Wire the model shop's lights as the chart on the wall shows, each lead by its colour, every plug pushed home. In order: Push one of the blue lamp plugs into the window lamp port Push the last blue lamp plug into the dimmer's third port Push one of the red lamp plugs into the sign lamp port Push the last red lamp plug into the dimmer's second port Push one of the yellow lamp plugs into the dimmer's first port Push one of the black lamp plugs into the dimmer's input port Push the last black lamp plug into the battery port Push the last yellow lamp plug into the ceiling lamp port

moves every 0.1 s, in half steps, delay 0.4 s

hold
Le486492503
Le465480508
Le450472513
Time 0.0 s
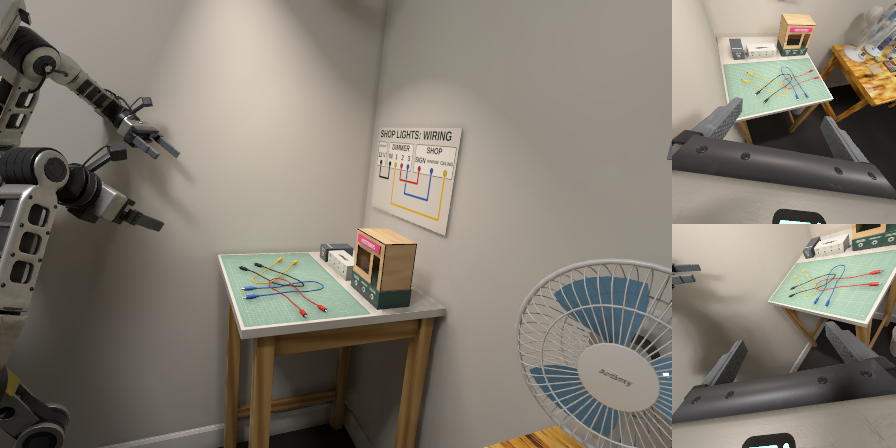C512 R407542431518543589588532466110e393582348 L378522530582557494493500400110e334469464

Le446472516
Le456478513
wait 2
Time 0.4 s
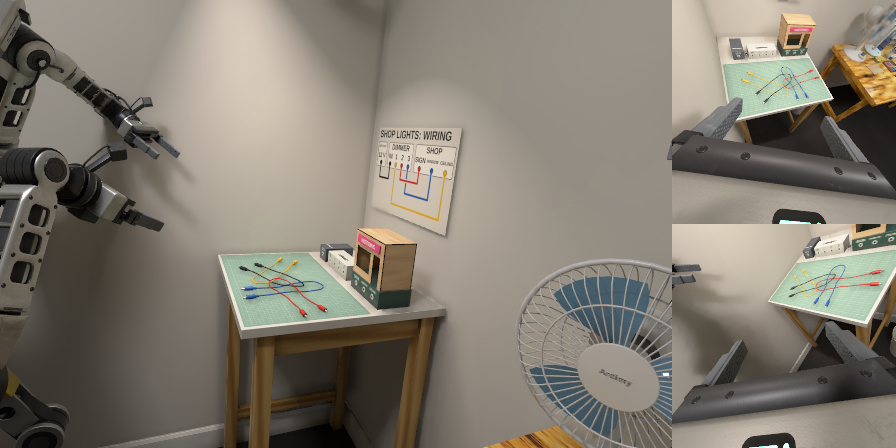C512 R407542431518543589588532466110e393582348 L379522530582557494493500400110e331467465

hold
B500500497
B500500486
B500500469
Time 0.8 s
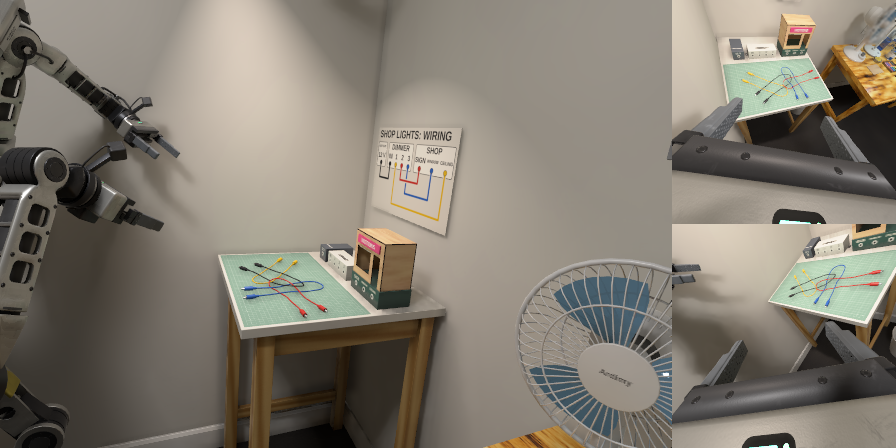C512 R407542431518543589588532466110e393582348 L379522530582557494493500400110e322463468

R501500497 L501500497 B500500453
L503500497 B500500441
B500500434
B500500431
B500500433
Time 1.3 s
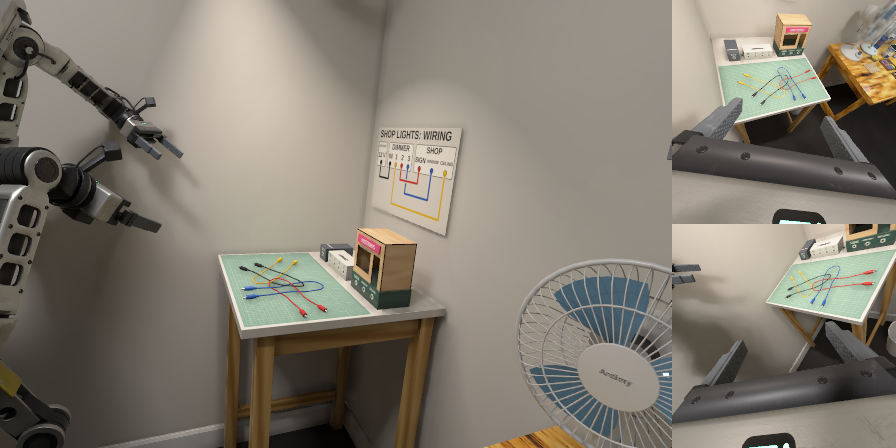C512 R407542427522543588587532462110e390582344 L383522527582557491489500401110e324463467

B500500440
R500500500 B500500451
B500500466
L499500503 B500500483
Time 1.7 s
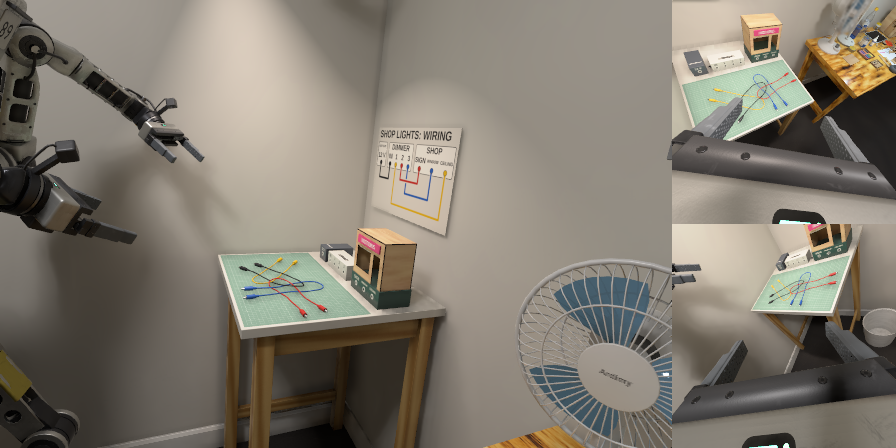C512 R407542408538543582578532447110e374582330 L403522511578557476470500405110e333463463

R501500502 B504500492
L499500503 B513500488
B525500476
B537499464
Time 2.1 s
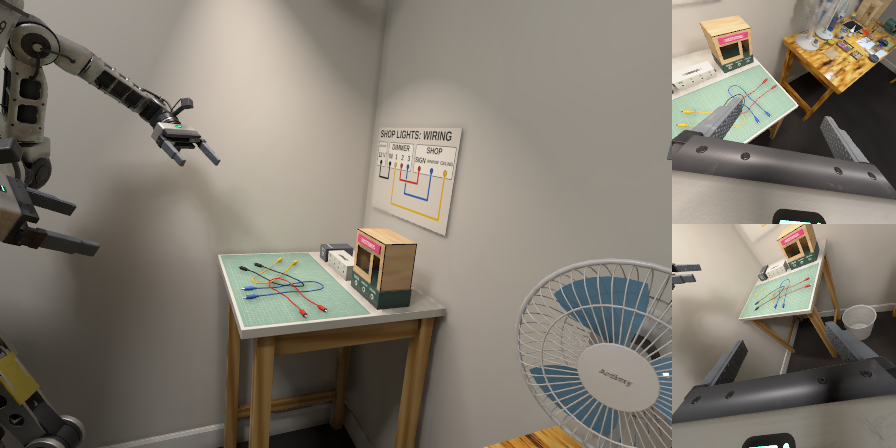C512 R404542393550543575569532436110e360582321 L416522496574557464456500410110e340463459

B547498454
B555497446
L503500497 B561497440
B565496436
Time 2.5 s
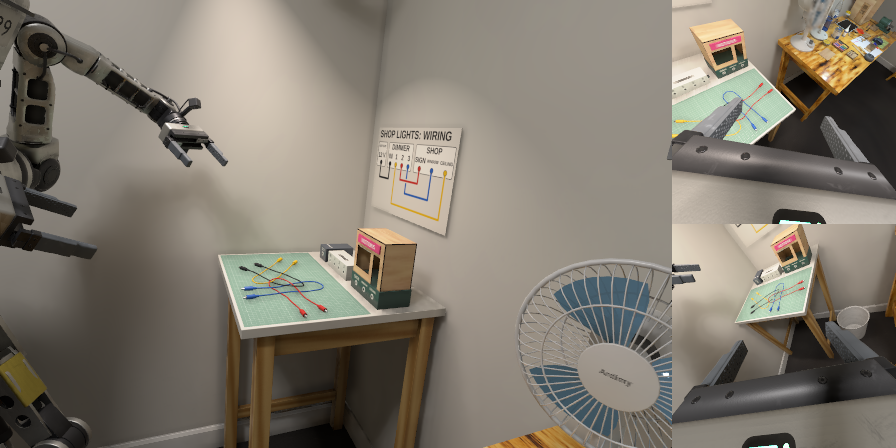C512 R408542389553543573566532433110e361582320 L423521492572557461452500412110e347463458

R499500498 B566496435
B565496436
B562496439
B556497444
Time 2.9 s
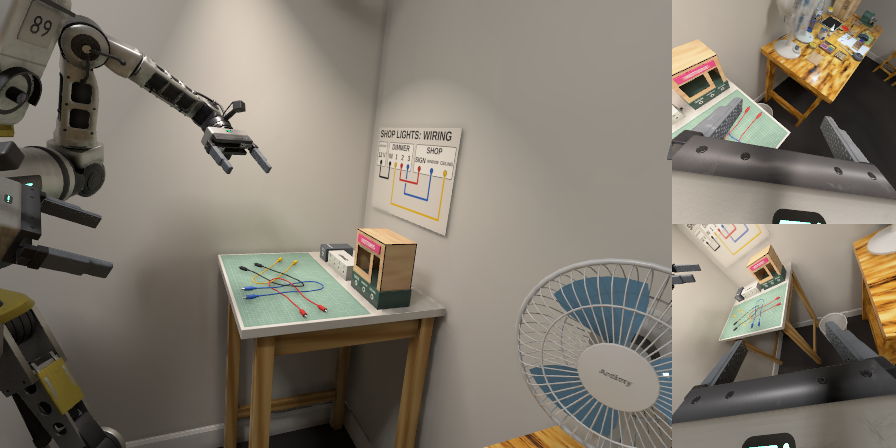C512 R423542377563543565557532424110e368582312 L451522476567557452441500419110e375463451

B549498451
B539498460
R499500503 B529499471
L497498503 B517500483
